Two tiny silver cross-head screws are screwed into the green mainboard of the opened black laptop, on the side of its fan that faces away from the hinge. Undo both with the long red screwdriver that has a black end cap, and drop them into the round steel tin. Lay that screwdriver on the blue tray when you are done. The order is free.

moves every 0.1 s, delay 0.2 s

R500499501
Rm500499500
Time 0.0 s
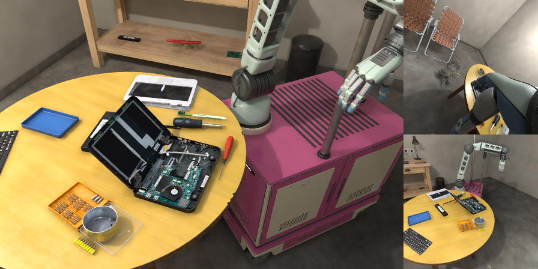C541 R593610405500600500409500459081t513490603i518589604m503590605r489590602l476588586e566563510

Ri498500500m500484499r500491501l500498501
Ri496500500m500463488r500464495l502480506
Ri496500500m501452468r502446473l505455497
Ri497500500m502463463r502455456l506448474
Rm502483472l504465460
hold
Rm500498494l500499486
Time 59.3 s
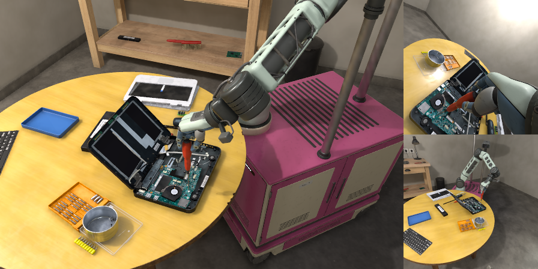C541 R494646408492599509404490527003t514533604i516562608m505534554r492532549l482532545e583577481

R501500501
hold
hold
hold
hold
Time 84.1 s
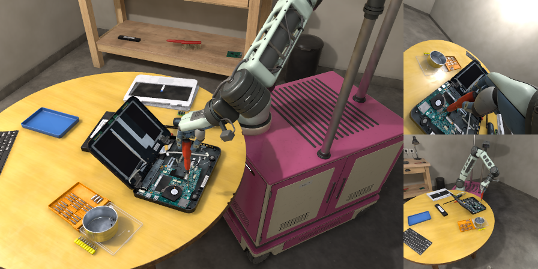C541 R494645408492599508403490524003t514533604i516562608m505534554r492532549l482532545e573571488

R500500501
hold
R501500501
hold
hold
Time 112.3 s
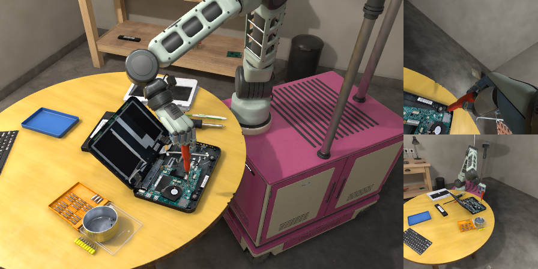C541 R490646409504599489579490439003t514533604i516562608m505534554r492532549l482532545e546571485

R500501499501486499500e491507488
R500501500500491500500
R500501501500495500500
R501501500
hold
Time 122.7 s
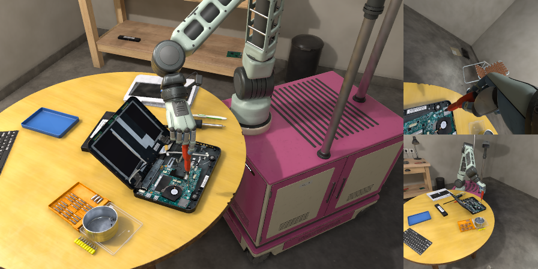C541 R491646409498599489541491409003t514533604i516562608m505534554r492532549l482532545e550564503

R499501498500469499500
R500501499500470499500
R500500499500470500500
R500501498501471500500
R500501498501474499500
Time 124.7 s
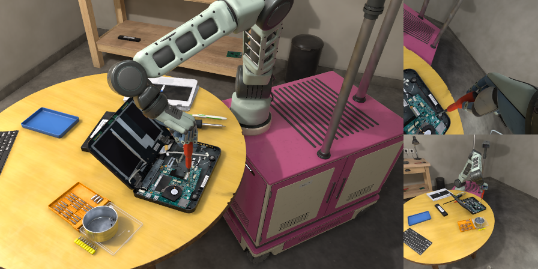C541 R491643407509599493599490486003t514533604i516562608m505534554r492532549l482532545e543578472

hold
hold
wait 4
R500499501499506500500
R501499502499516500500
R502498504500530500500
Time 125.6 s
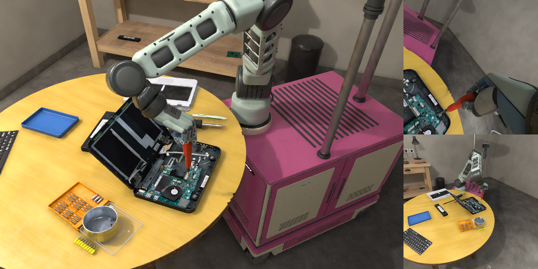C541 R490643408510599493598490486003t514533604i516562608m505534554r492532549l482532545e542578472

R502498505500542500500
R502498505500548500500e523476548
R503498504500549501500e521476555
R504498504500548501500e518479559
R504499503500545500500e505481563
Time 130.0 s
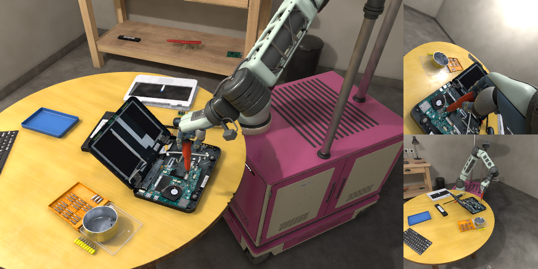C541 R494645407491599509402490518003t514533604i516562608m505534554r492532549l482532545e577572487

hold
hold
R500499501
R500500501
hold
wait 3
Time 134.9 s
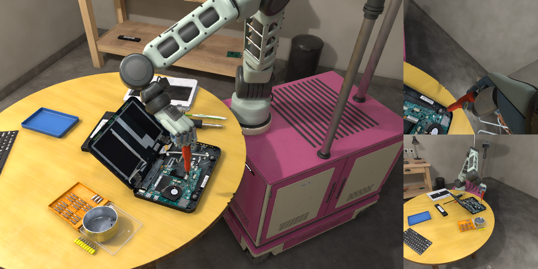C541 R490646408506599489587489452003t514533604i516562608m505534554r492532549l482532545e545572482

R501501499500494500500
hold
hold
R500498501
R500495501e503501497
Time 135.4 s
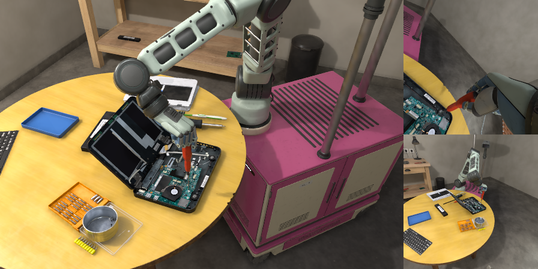C541 R490646408508599490593489465003t514533604i516562608m505534554r492532549l482532545e543575477

R501492501e505502496
R502491500e505502496
R501493500
R501496501
hold
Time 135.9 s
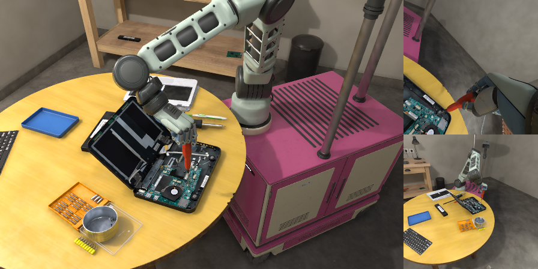C541 R490643407508599490593489465003t514533604i516562608m505534554r492532549l482532545e545575476

R501498502
hold
hold
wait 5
Re497498504
Re491495510
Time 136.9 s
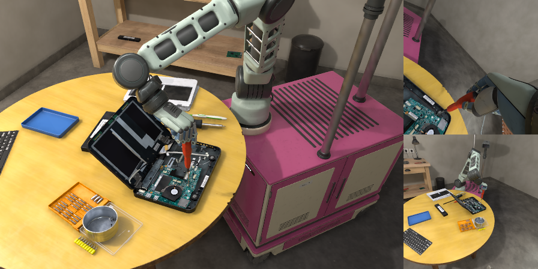C541 R490643408508599490593489465003t514533604i516562608m505534554r492532549l482532545e545575476

Re487493515
Re486493516
Re487494515
Re488495514
Re490496511
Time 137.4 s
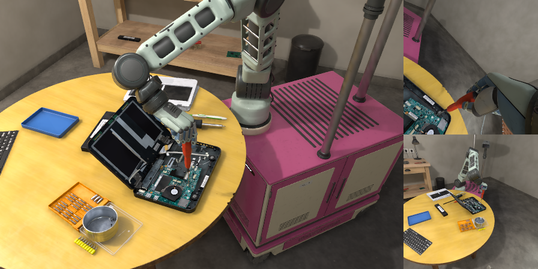C541 R490643408508599490593489465003t514533604i516562608m505534554r492532549l482532545e540573482

R501498501500505500500
R502499501500511500500
R502499503500524500500
R502498504500539500500
R503498505500547500500
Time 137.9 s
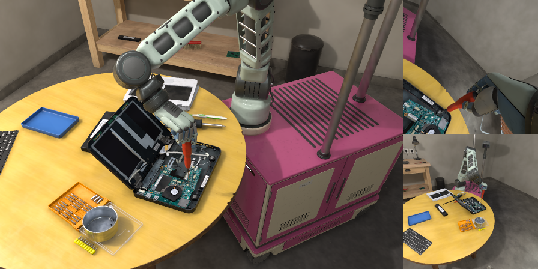C541 R490643408507599490590489457003t514533604i516562608m505534554r492532549l482532545e537571488

R504498505500549501500
R504498504500547501500
R504498502499543500500
R503499501500538500500
R503499501500530501500
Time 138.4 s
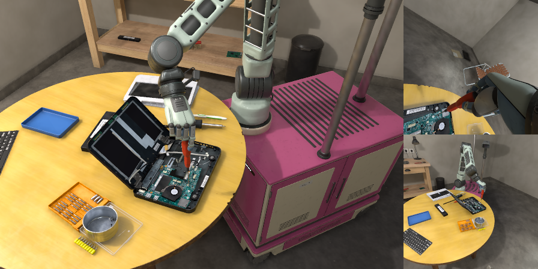C541 R491643410497599489531490405003t514533604i516562608m505534554r492532549l482532545e547562511

R503498500500523501500
R503499500500520501500
R503499499500519500500
R503499500500519500500
R502499500500520500500
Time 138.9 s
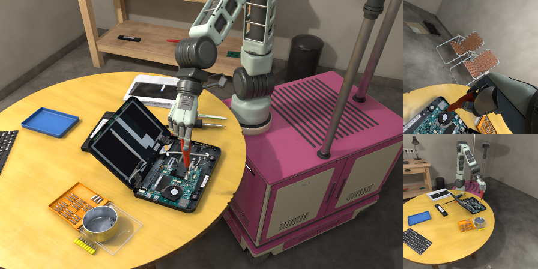C541 R492643410491599492477490403003t514533604i516562608m505534554r492532549l482532545e548561524

R501499499500520500500
R502499499500520500500
R501499500500520501500
R501499499500522501500
R502499498500529500500
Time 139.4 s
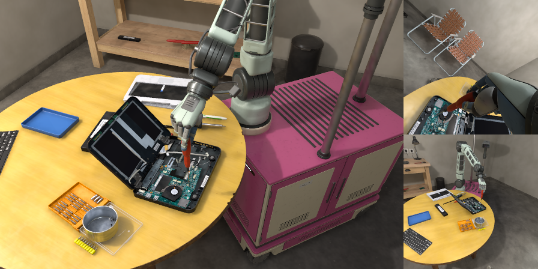C541 R493643410490599495445490417003t514533604i516562608m505534554r492532549l482532545e548560524

R503499498500538500500e525504468
R502499497500545500500e539509453
R503498496500551501500e548515441
R503498496500549501500e543520439
R501500497500542500500e532523443
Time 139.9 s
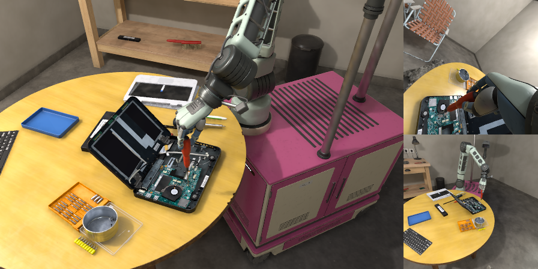C541 R493643409489599502408491462003t514533604i516562608m505534554r492532549l482532545e558562511

R501500497501534500500e522522452
R501500498501525500500e512517465
R500499500500516500500
R500499500500509500500
hold
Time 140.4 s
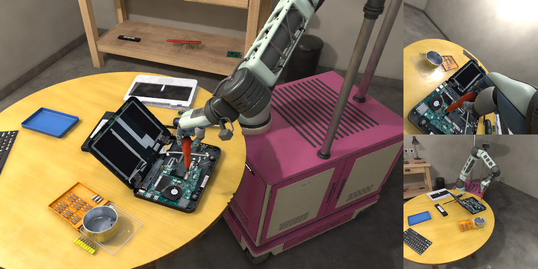C541 R494643407492599510406489532003t514533604i516562608m505534554r492532549l482532545e574573485

hold
hold
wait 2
R500500501
R500502501
R501503501
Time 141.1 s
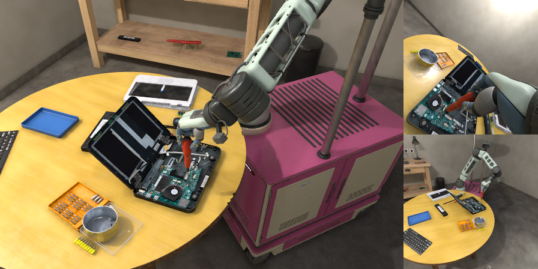C541 R494643407493599511409489540003t514533604i516562608m505534554r492532549l482532545e575574481

R501503501
R501502501
R500501501
R500500501
hold
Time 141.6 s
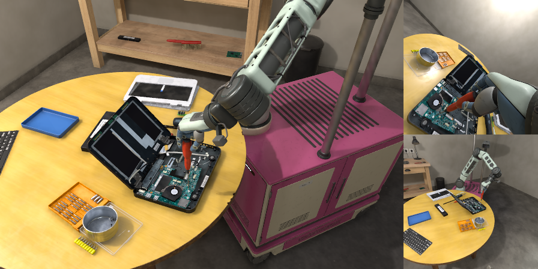C541 R494645407493599511409489540003t514533604i516562608m505534554r492532549l482532545e575575481

hold
R501499500
hold
R501500501
R501500501
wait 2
R500500501
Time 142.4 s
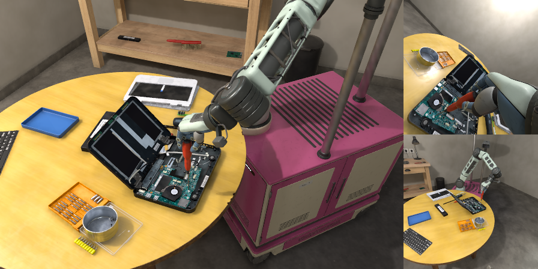C541 R494646407493599511409489540003t514533604i516562608m505534554r492532549l482532545e575575480

hold
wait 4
R501500501
R501500501500499500500
R501500501500497500500
R501500501500492500500
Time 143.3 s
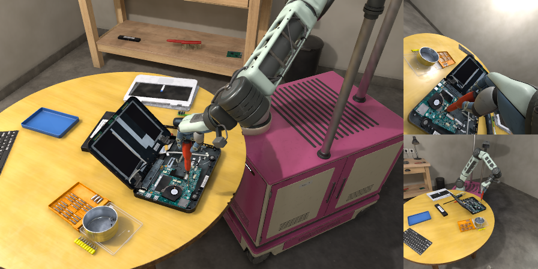C541 R494646407493599511409489539003t514533604i516562608m505534554r492532549l482532545e575575480

R500500502500486500500
R500500503500482500500
R501500503499478500500
R501500503499476500500
R501500503500476500500
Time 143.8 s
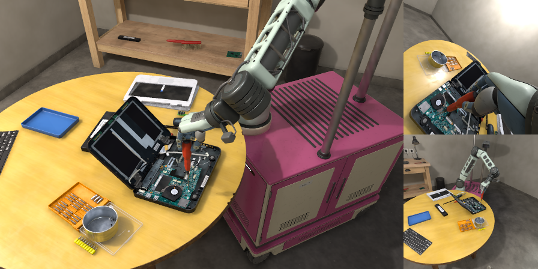C541 R494646407491599509402489518003t514533604i516562608m505534554r492532549l482532545e574572487

R501500502500476500500
R500500503500476500500
R500500503500476500500
R500500503499476500500
R500500503499475500500
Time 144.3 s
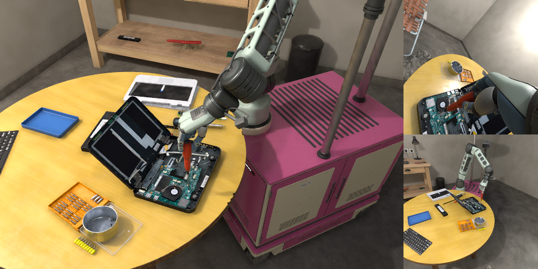C541 R494646408488599504404490474003t514533604i516562608m505534554r492532549l482532545e567565503

R499499503500476500500
R499500502500476500500
R499500502500476499500
R500500502500476499500
R499500502500476500500
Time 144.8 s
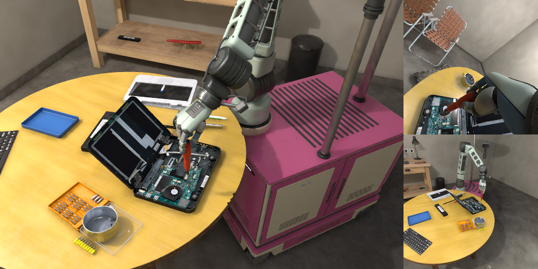C541 R493646409487599499425490435003t514533604i516562608m505534554r492532549l482532545e555561517

R500500502499476500500
R499501502499476499500
R499500502499479498500
R499500501499478499500
R499501501500474501500
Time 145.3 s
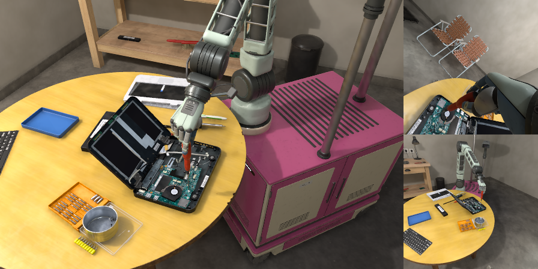C541 R493646410491599493460490409003t514533604i516562608m505534554r492532549l482532545e549561523

R499500500500472502500
R500500500500474501500
R499501500500476500500
R499501499500476499500
R499500499500475499500
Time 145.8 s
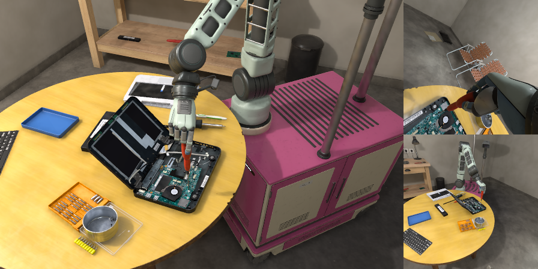C541 R492646410493599489504490401003t514533604i516562608m505534554r492532549l482532545e550561518

R500500499500475500500
R500501499500475500500
R499501499501476499500
R499500499501476499500
R500500498500476500500
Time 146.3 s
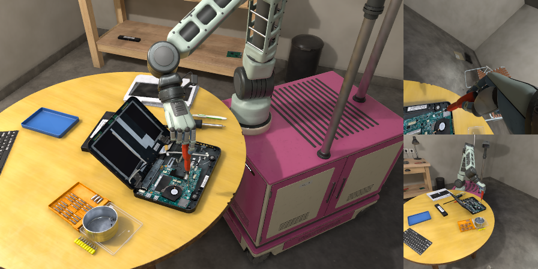C541 R491646410499599487547489413003t514533604i516562608m505534554r492532549l482532545e551564502

R500500498500476500500
R500501498500476499500
R499501498501476499500
R500500498501476500500
R500501498500475500500
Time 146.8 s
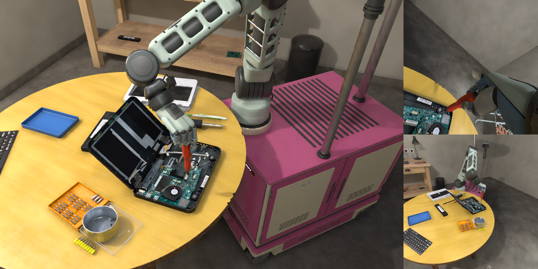C541 R490646409505599488580489441003t514533604i516562608m505534554r492532549l482532545e547570486

R500501499500477500500
R500500499501480500500
R501501499501484500500
R501501499501489500500
R501500500500494500500
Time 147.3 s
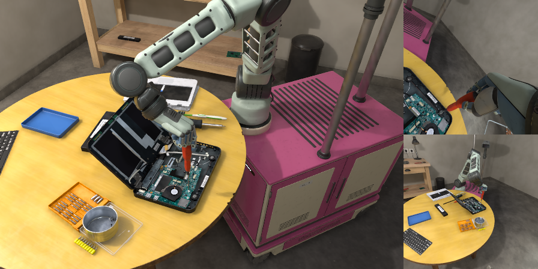C541 R490646408509599491597490478003t514533604i516562608m505534554r492532549l482532545e542576475

hold
R501500500501499500500
hold
hold
R502498501
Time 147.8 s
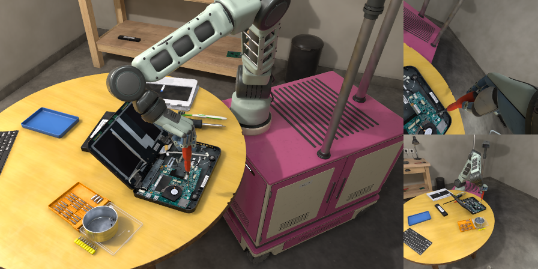C541 R490646407509599491599490486003t514533604i516562608m505534554r492532549l482532545e541578472

R502495501
R501492501
R501491501
R501493501
R501495500
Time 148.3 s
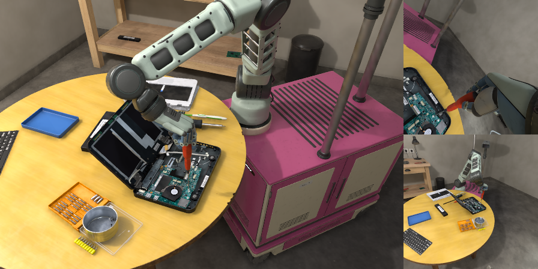C541 R490644407509599492599490486003t514533604i516562608m505534554r492532549l482532545e541578472

hold
hold
R501499501
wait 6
R501492501
R500485500500501500500
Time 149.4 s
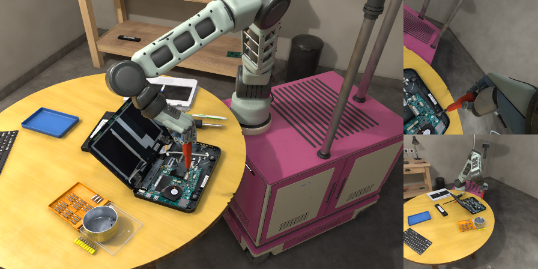C541 R490643407509599492598490486003t514533604i516562608m505534554r492532549l482532545e541578473

R495478497500503501500
R488475492500506502500
R479483485501511503500e490506493
R472492479501516503500
R469498477501517504500
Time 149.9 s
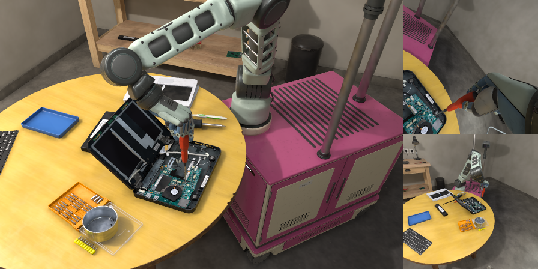C541 R487635405508599492598491482003t514533604i516562608m505534554r492532549l482532545e540578473

R468498476501518505500
R467499476500518505500
R468499476500518504500
R468499476501518504500
R468499476501517505500
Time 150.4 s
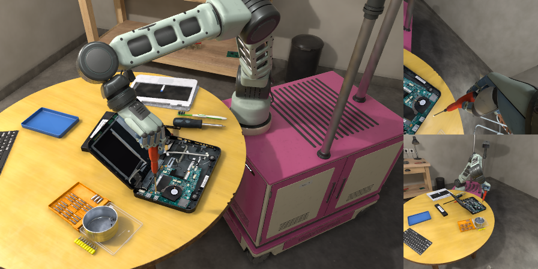C541 R470633393498600493588499452003t514533604i516562608m505534554r492532549l482532545e533585464

R468499477500517505500e483516487
R470498477500517505500e483516489
R473498481500515504500
R479499484500512503500
R484499489500508503500
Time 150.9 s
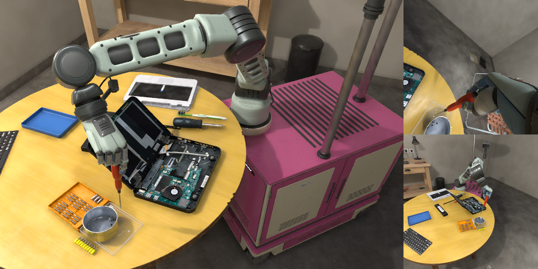C541 R452633379488599497567506426003t514533604i516562608m505534554r492532549l482532545e524595455

R490498493500505502500
R496498497500503501500
hold
R501499501
hold
